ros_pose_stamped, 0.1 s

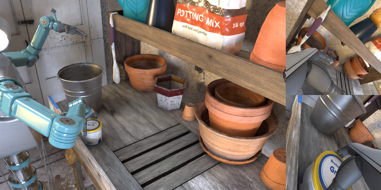R 370 -190 97, 6 -1 -100, 68 73 4, 96, tips 15 -23 118, 22 113 121, 4 106 124. L 493 195 478, 2 -99 -14, -93 -7 36, 96, tips 15 12 123, 21 -106 124, 4 -106 125. Camera -5 -1281 915, 47 73 -49, 84 -55 -1
right_pose: {position: {x: 0.3695, y: -0.1904, z: 0.0970}, orientation: {x: 0.368, y: 0.929, z: 0.007, w: 0.031}}
right_gripper: {position: 0.0960}
right_thumb: {thumb_x: 0.0153, thumb_y: -0.0228, thumb_z: 0.1175}
right_index: {index_x: 0.0223, index_y: 0.1126, index_z: 0.1214}
right_middle: {middle_x: 0.0041, middle_y: 0.1062, middle_z: 0.1243}
left_pose: {position: {x: 0.4928, y: 0.1947, z: 0.4780}, orientation: {x: 0.628, y: -0.419, z: 0.378, w: 0.536}}
left_gripper: {position: 0.0960}
left_thumb: {thumb_x: 0.0151, thumb_y: 0.0119, thumb_z: 0.1231}
left_index: {index_x: 0.0212, index_y: -0.1056, index_z: 0.1243}
left_middle: {middle_x: 0.0041, middle_y: -0.1061, middle_z: 0.1253}

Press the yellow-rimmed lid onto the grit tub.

right_pose: {position: {x: 0.3693, y: -0.1912, z: 0.0970}, orientation: {x: 0.368, y: 0.929, z: 0.006, w: 0.030}}
right_thumb: {thumb_x: 0.0149, thumb_y: -0.0239, thumb_z: 0.1164}
right_index: {index_x: 0.0222, index_y: 0.1136, index_z: 0.1204}
right_middle: {middle_x: 0.0041, middle_y: 0.1077, middle_z: 0.1233}
left_pose: {position: {x: 0.4930, y: 0.1945, z: 0.4779}, orientation: {x: 0.628, y: -0.419, z: 0.378, w: 0.536}}
